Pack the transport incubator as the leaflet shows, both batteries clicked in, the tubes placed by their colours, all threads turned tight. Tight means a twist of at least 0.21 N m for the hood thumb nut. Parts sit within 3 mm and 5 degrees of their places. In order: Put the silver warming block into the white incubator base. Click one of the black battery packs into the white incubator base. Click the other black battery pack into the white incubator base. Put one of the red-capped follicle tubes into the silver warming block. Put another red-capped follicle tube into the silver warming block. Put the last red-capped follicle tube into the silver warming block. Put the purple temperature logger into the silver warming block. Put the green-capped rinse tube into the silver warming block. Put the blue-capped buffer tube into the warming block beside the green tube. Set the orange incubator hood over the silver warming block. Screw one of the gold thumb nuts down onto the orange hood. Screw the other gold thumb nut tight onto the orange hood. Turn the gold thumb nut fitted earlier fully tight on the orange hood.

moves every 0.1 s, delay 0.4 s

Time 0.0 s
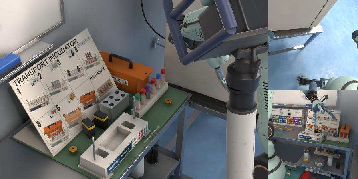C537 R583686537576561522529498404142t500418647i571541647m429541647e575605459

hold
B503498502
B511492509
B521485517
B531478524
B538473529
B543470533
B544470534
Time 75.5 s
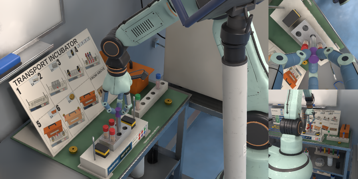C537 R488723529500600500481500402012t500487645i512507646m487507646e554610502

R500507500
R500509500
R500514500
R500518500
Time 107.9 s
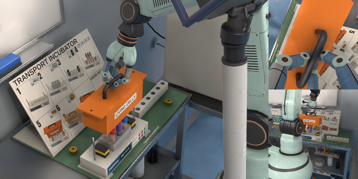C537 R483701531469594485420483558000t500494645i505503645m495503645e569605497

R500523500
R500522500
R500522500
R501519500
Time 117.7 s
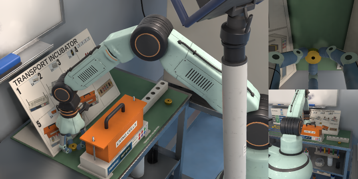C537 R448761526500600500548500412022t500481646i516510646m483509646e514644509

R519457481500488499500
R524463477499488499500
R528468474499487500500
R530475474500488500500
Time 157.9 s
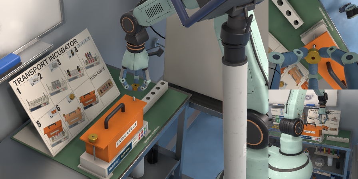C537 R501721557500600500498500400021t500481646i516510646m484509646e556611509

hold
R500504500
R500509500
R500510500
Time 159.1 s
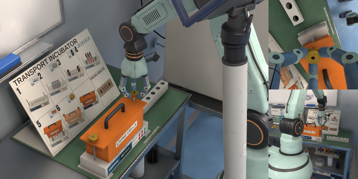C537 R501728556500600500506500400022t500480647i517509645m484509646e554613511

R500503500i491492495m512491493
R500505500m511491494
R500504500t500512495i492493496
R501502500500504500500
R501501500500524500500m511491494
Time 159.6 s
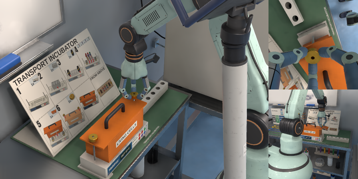C537 R501729556500600500506500400022t500480647i517509645m484508646e554613512

R501500500500545500500t500513494i490492494m512490493
R501500500500555500500t500514493i489491493m514489492
R501500500499558500500t500515493i488490493m515488491
R501500500499558500500
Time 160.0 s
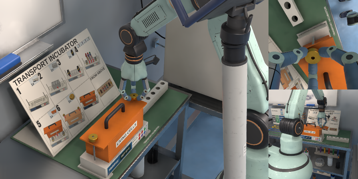C537 R500730556500600500499500400022t500480647i517509646m483509647e553614512

R501500500499560500500
R501500500500559500500
R501500499500559500500
R501500499499559500500
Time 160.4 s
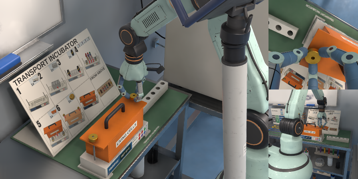C537 R500730556500600500435500424022t500481646i517509645m483509647e553614512

R501500499499559500500
R501500499499559500500
R501500499500559500500
R501500499500558500500
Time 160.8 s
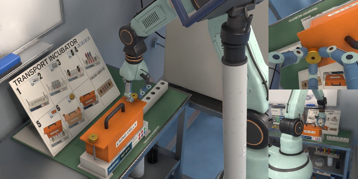C537 R500730557500600501400500502022t500481646i517509646m484509647e553614512

R500500499500559501500
R500500499499560501500
R500500499499559500500
R500500499500559500500
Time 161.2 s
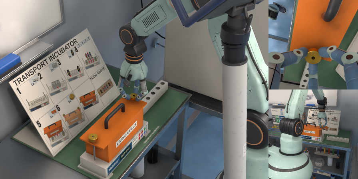C537 R501731557500600500437500578022t500481646i517509646m484509647e553614512

R500500499500558500500
R500500499500557500500
R500500500500557500500
R500500500500558500500
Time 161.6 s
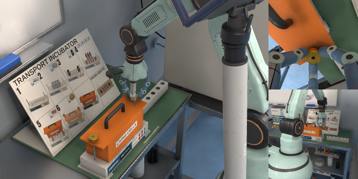C537 R501731557500600500520500598022t500481646i517509646m484509646e553614512

R500500500500559501500
R500500500500558500500
R500500500500553500500i487491493m513487492
R500500500500534500500
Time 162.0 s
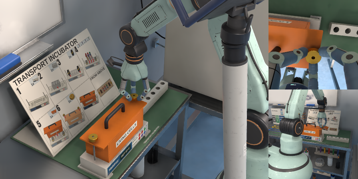C537 R501731556500600500593500538022t500481646i517509646m484509646e553614512

hold
Rt500513494i490493494m511489493
R500500501500500500500t500511496i493495497m509491495
Rt500508496i494496497m507493496
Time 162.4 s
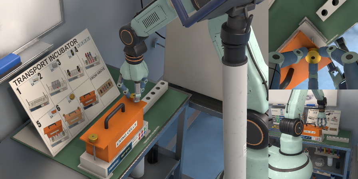C537 R501731556500600500591500459022t500481646i517509646m484509646e553614512

Rt500503499i498498499m503497499
R500501500500499500500t500499500i501500500m499500500
Rt500497500i503501500m498501500
R500501500500495500500t500495500i504502500m496502500
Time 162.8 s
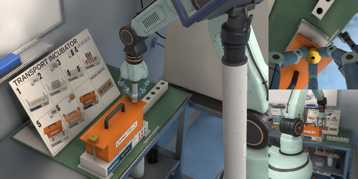C537 R501731556500600500589500455022t500481647i517509646m483509647e553614512

R500501500500475500500t500495499i505503500m494503499
R500501500500454500500t500497500i503502501m496503500
R500500500500445500500m498502500
R500500500501441500500
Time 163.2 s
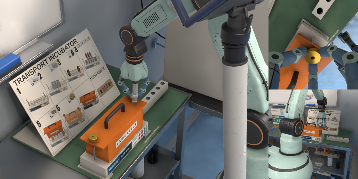C537 R501731556500600500590500456026t500478647i518510646m482510647e553614512

R500500500501442500500
R500500500500440500500
R500500500500440500500
R500500500500440500500
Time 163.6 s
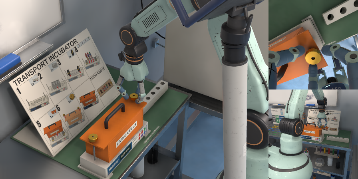C537 R501731556500600500599500512036t500474647i523513647m477513647e553614512

R500500500500442500500
R500500500500441500500
R500500500501440500500
R500500500501441500500
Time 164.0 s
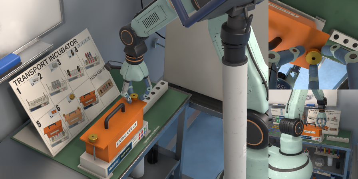C537 R501731556499600500552500585036t500474647i523513647m478513647e553614512

R500500500500440500500
R500500501500441499500
R500500501500442499500
R500500500500441500500
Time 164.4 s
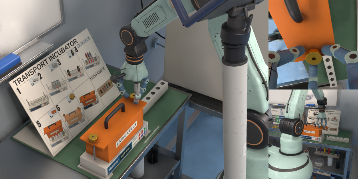C537 R501731556499600500468500595036t500474647i523513647m478513647e553614512

R500500500500440500500
R500500500501441500500
R500500500501442500500
R500500499500441500500
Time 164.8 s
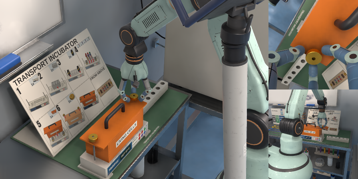C537 R501731557500600500406500534036t500474647i523513647m478513647e553614512

R500500500500442500500
R500500500500442500500
R500500500501441500500
R500500500501440500500
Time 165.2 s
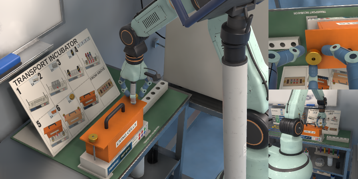C537 R501731557500600500421500438036t500474647i523513647m478513647e553614512

R500500500500440500500
R500500500500445500500t500505500i495497500m504498500
R500500500500466500500
Rt500505500i495497500m504497500
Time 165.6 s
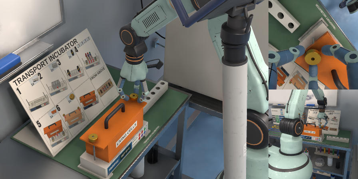C537 R501731556499600500487500401036t500474647i523513647m478513647e553614512

Rt500505500i495497500m505497500
R500500500500505500500t500500499i495498500
R500500500500525500500t500503499i496498498m503499499
R500500500500546500500t500508497i491495495m508495496
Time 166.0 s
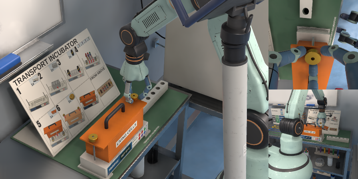C537 R501731556500600500557500418029t500478647i520511647m480512647e553614512

R500500500500556500500t500512495i486494492m512492493
R500500500500558500500t500512495i484493492m513490492
R500500500500559500500i483493491m515489491
R500500500500560500500t500512495
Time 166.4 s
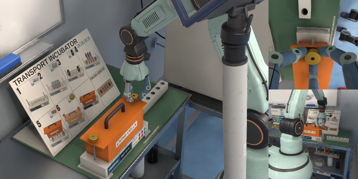C537 R501731556500600500535500406024t500479647i518509647m483511647e553614512

R500500500499559500500i483493491
R500499500499559500500
R500499500500559500500
R500500500500559500500
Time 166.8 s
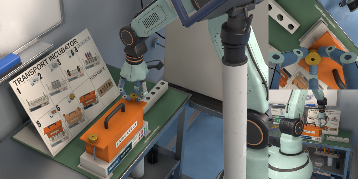C537 R501731556500600500461500408022t500481646i517508646m483510646e553614512

R500499501500559500500
R500499501499559500500
R501500501499560501500i482493491m515488491
R501499501500559500500
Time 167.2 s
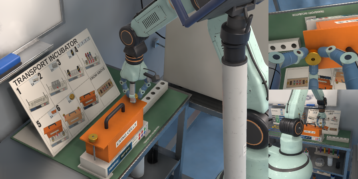C537 R501731556500600500404500473022t500482646i516509646m483511647e553614512

R501499500500559500500
R501500500500559500500
R501499500500559500500
R501499500500559500500
